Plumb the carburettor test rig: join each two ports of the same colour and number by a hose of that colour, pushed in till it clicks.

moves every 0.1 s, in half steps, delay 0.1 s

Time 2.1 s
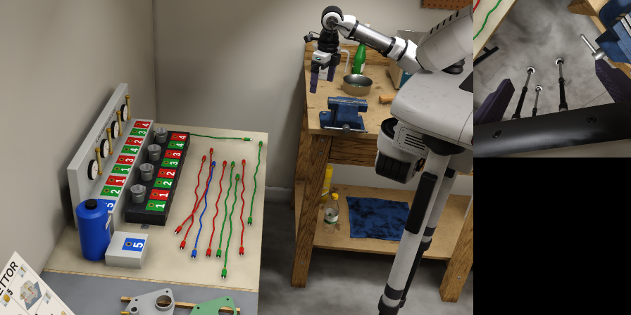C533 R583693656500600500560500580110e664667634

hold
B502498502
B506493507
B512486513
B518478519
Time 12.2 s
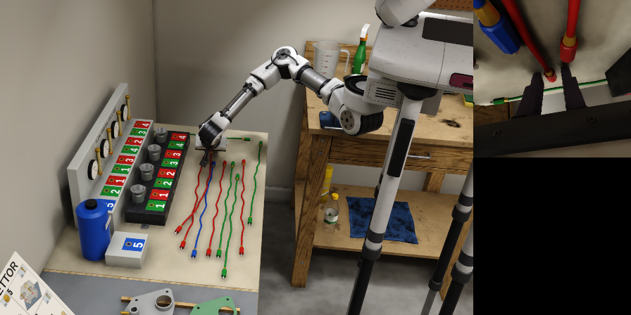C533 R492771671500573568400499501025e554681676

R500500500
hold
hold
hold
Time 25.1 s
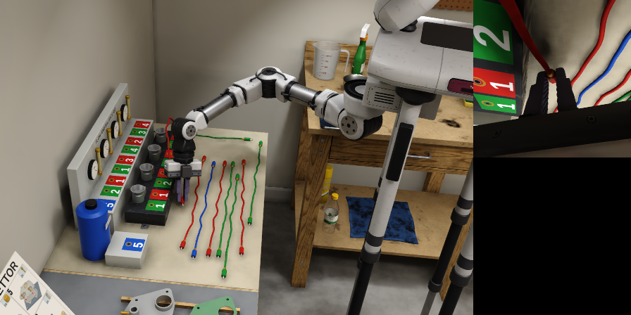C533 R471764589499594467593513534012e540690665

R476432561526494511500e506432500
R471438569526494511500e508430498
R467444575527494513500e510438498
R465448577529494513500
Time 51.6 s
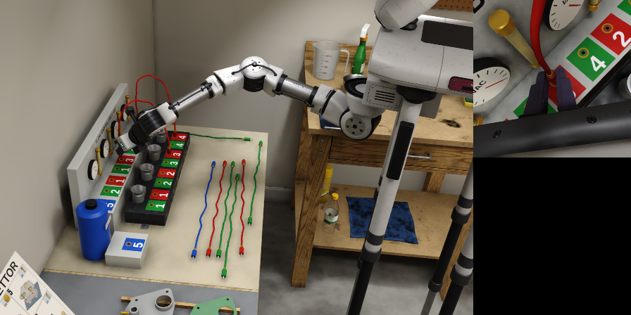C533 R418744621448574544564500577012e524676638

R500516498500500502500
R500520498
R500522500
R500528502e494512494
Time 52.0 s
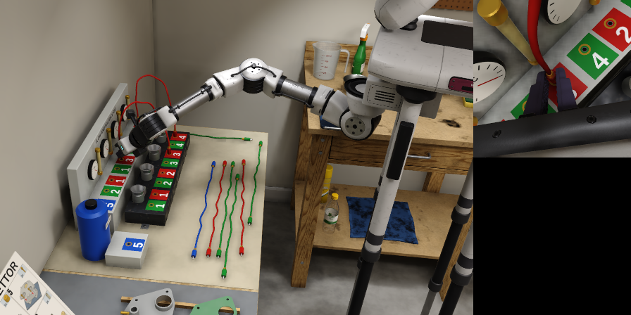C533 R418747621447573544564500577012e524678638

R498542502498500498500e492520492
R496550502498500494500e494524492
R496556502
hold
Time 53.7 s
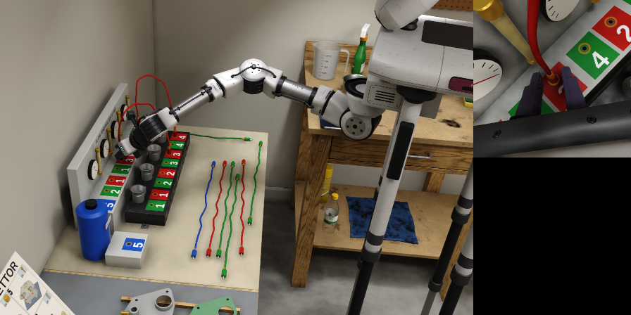C533 R418748621447573544564500577026e524678638

hold
hold
hold
R512484490500500500503
R527464477e508464504
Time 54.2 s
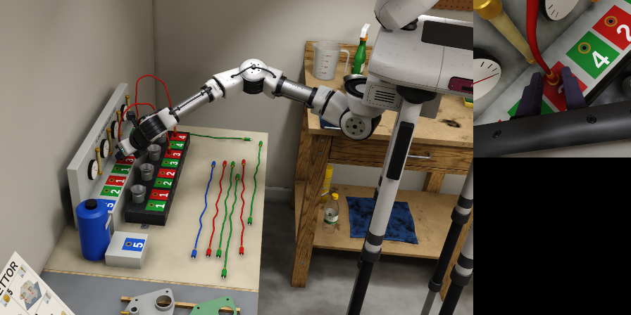C533 R418748621448573544564500577026e524677639

R543442464e514446505
R550430458500502498500e518444505
R554426456494504488500
R554428456485508477500e510478506
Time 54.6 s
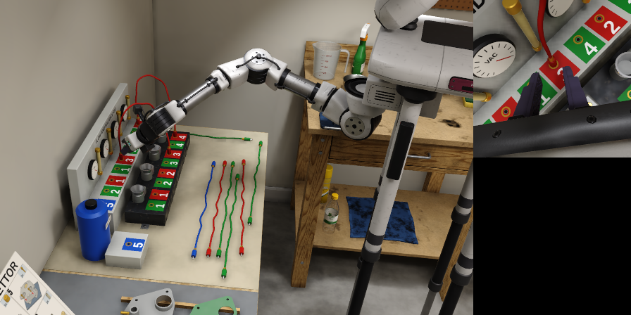C533 R426737614448573544564500577029e527668640

R556426456481510469500e504486498
R556428456481512467500e500488488
R554428456481514469500e495496484
R554432456479516469500e491498478
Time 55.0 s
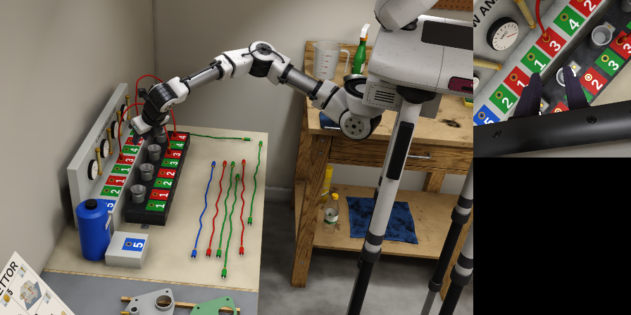C533 R439719603469588536570496571029e528663638

R556454450479516471500
R558476444479518473500
R558502440479522473500e491502478
R554518440479522475500e491508484
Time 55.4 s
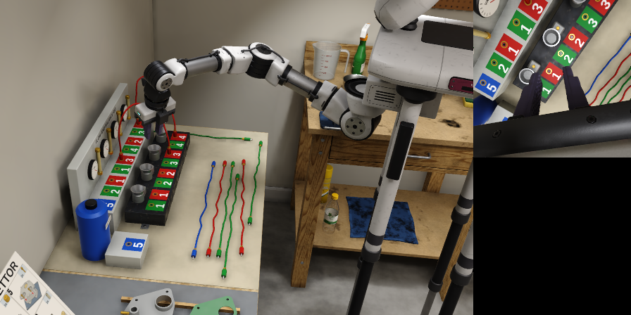C533 R451710592492597523577492563029e526663634

R550528440477524477500e490522492
R548536440477526479500e490532500
R546542442477526483500e492536510
R546544442475526485500e495538518
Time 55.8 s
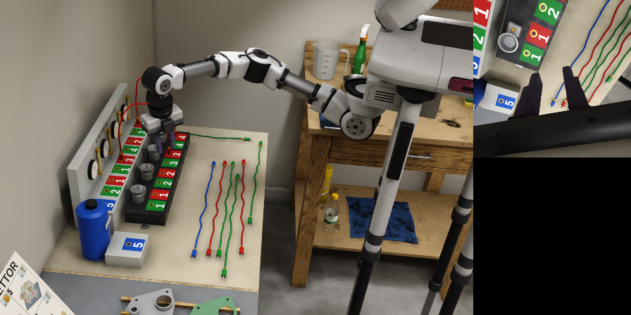C533 R462717578510599506586488549029e524669634

R544546442475526487500
R542548444476528489500
R538552446474528491500
R536552445472528495500e505564536
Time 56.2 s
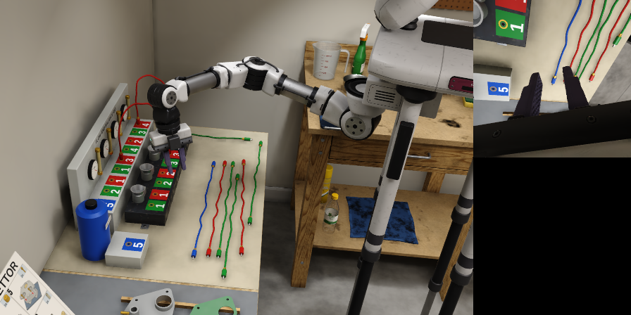C533 R471727566518597485594488533029e524679640

R536552447472528497500
R534554447472526499500
R532556447472526501500
R530558447472526503500
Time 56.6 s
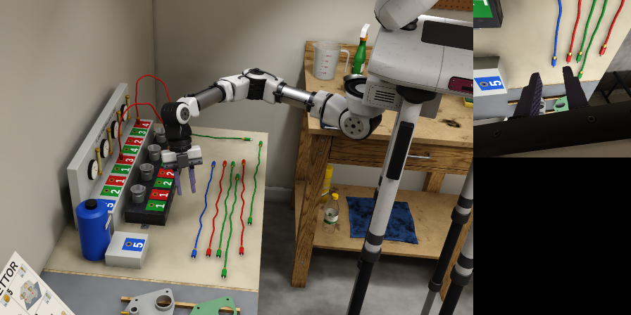C533 R479739554514592462598491515029e527693648

R526560449470524503500e523566533
R522562451470522505500e525568529
R514564455470522507500e525570521
R508562460472518509500
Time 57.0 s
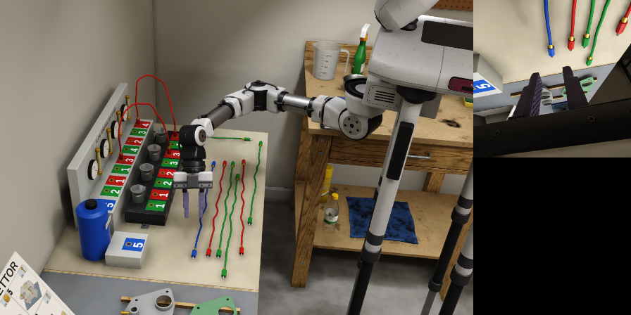C533 R484752542502581442600496499029e532708653

R503552468482512507500
R499538478490506502500
R498520488
R500508496
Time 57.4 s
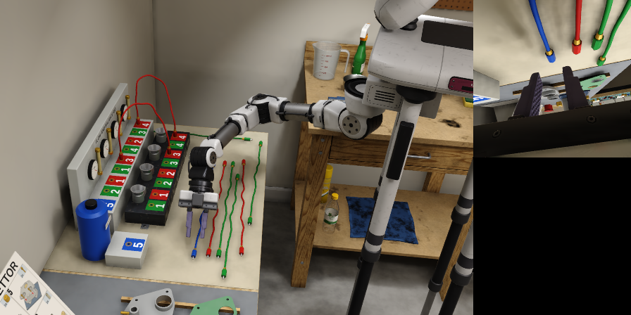C533 R485762536495573432600499491029e535716653

hold
hold
R500518490500500500497
R499534480
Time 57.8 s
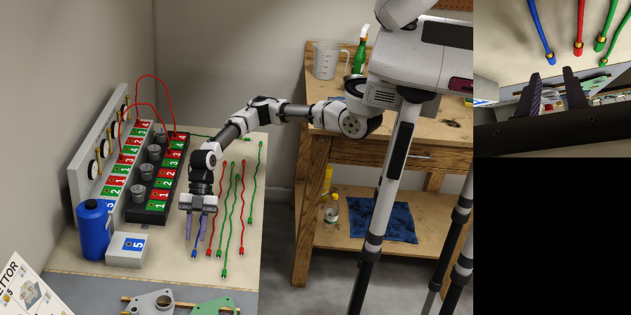C533 R485764535495573432600499491029e534717652

R499536478
R497528484e493506486
R500518490
R500512494
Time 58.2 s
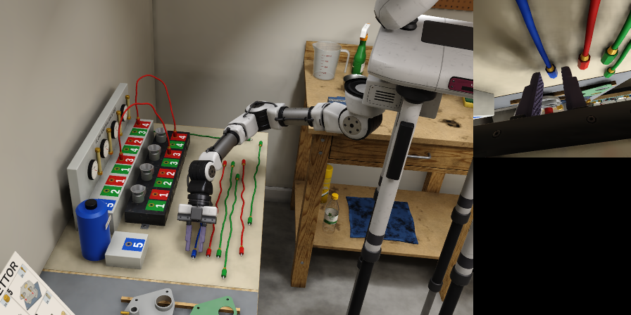C533 R485770531495573432600499491026e533720649

hold
hold
R500498500500500500474
hold
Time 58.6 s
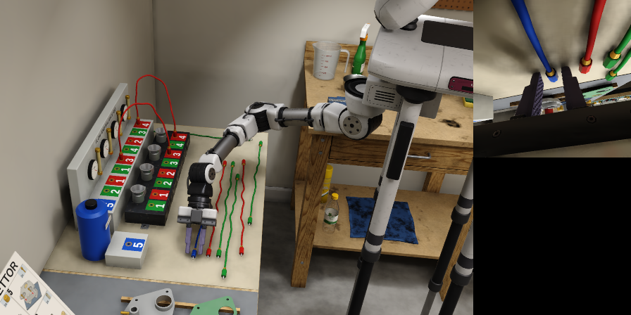C533 R485771531495573432600499491026e533720649

R500500500
hold
hold
hold
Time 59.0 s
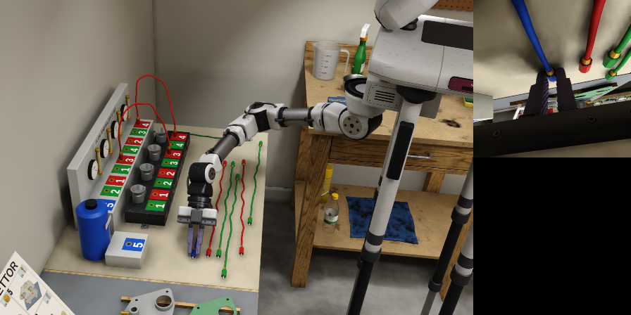C533 R484771531495573432600499491012e533720649

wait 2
R500482506502496504500
R500464510506492508500
R496458510514488511500
R494466504521482515500
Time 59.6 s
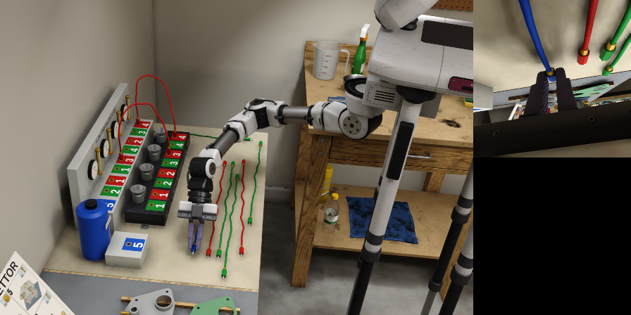C533 R484766532494576435600503495012e532717650

R488470500523478519500
R484474501523480519500e475446475
R482476501523480519500e477442475
R480478499523478519500
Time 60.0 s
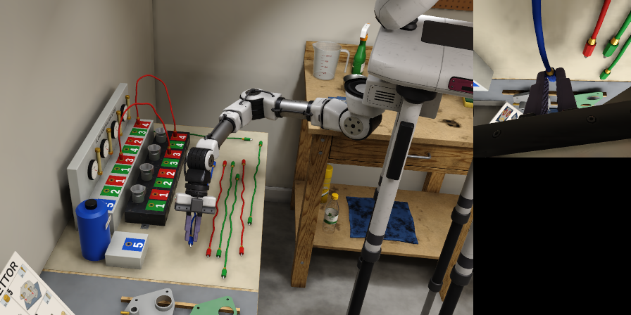C533 R482760533492585447598516512012e527706645

R478478499523478519500
R476480497523480519500
R476480497523480519500
R476482497523480519500
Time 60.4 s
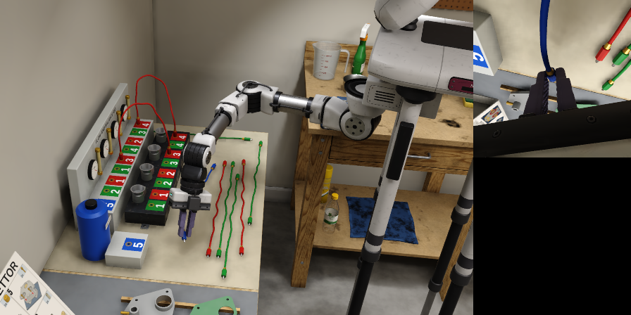C533 R476755533486592463590527534012e522694636

R474482497523480521500
R474484495523480521500
R472484495523480519500e491464462
R472484497523480519500e493464464
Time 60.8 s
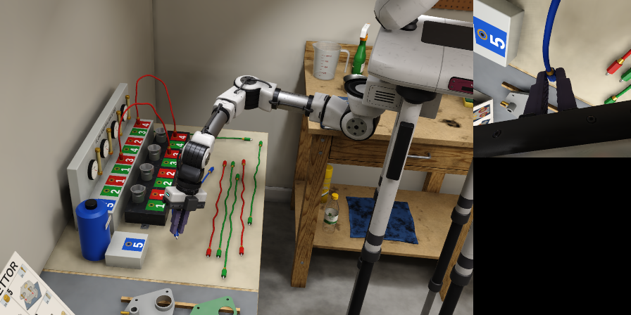C533 R470751532477594476579532552012e519686628

R472484497523478519500e495466466
R474486495523478519500e497470468
R472486495523480519500e497474466
R472488495523480519500e497476464
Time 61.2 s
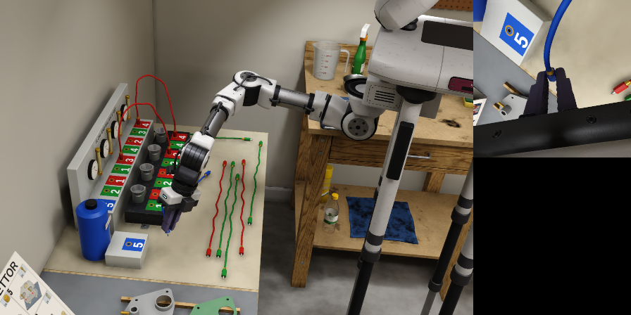C533 R465748531468594487567532567012e518681623

R470488495523480519500e499476468
R470490495523480519500
R472492495521480519500
R470492495521478521500
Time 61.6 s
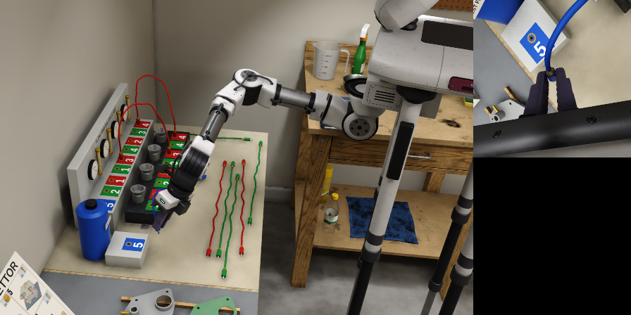C533 R458746530457590497551527582012e518676615

R470492495523478521500
R470494495523480519500
R470496495523480519500
R468500495523480519500e501490472
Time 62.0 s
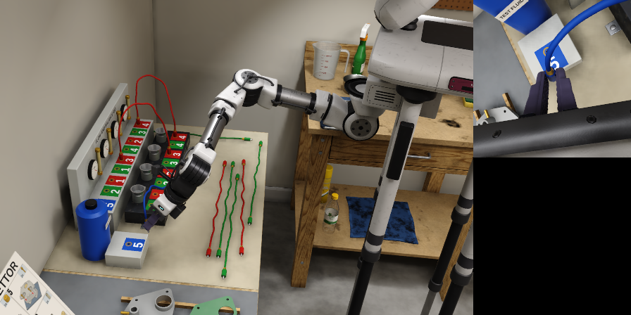C533 R451744529442581504531517593012e517674608

R470504497523480519500e501490474
R470510497523480519500e501496478
R468524499521480519500
R468536501519482517500
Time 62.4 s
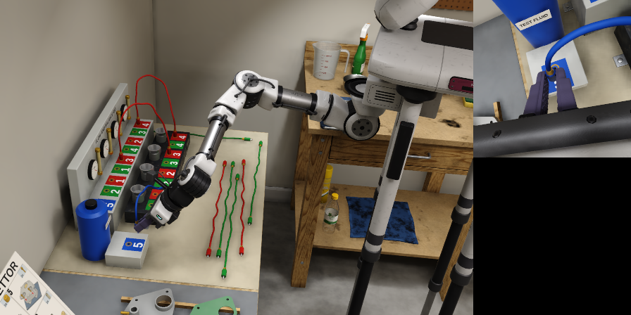C533 R444747529430571507515504599012e517674603

R472540503512488512500
R476534501506494506500
R486518503
R496506500
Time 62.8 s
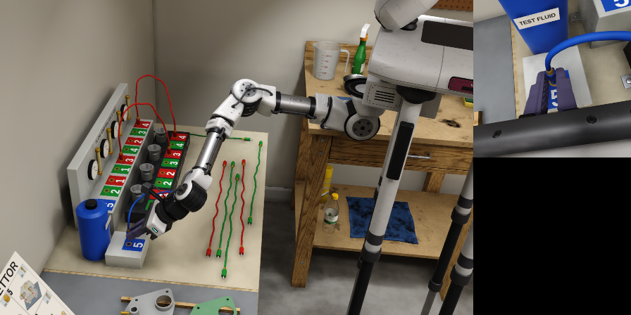C533 R439754529426567508509498600012e516678601

hold
hold
hold
R500508500
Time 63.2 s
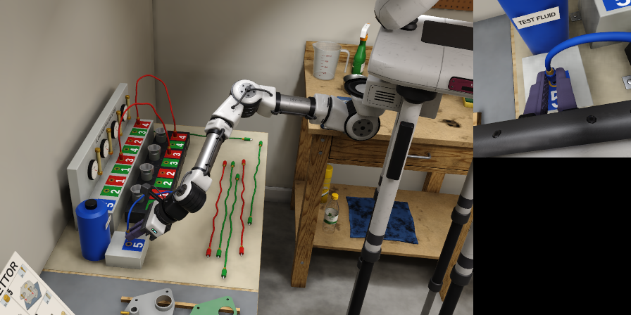C533 R439754529426567508509499600012e516679601

R500516498
R500520498e500506492
R500522500
R498528500
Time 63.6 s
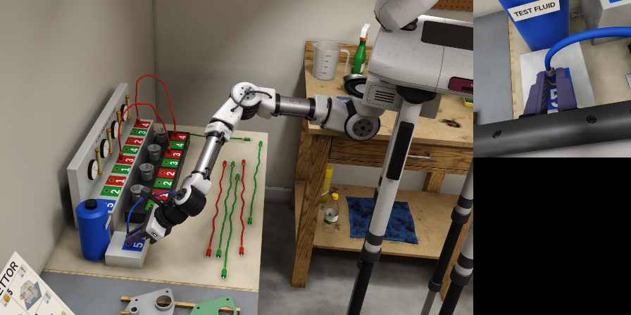C533 R439757529426567508509499600012e516680600

R496542500500500496500
R496548502
R494552502500498492500
R496548502
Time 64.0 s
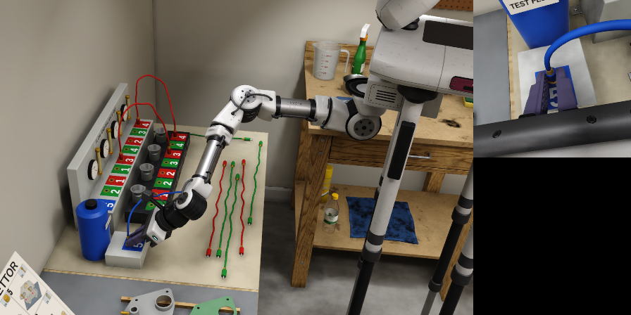C533 R439759529425566508509499600012e516683599

R496544502
R498522502500500492500e500498498
R500500502500500494500
R500496500
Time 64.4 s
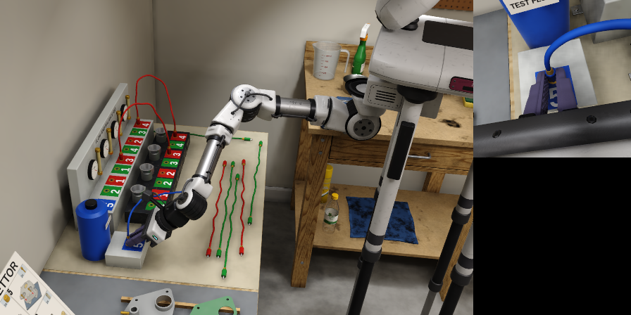C533 R439759529426566507509499600012e516681600

R500494500
R500494500500500500500
hold
hold
